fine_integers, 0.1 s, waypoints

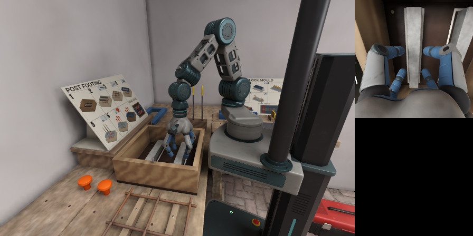R 293 150 73, -3 9 -100, 87 -48 -7, 70, tips 0 -44 158, 44 0 157, 0 44 157, -45 0 157. Base. Camera 3 673 470, 46 -81 -37, -87 -48 -3
29280,14976,7291,-26226,-15480,-301,6965,0,-4415,15757,4407,0,15715,0,4449,15734,-4457,0,15741,0,0,0

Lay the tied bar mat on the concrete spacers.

29250,15149,7882,-26213,-15472,-353,6461,0,-3812,15759,3862,0,15712,0,3838,15735,-3845,0,15741,6,0,0
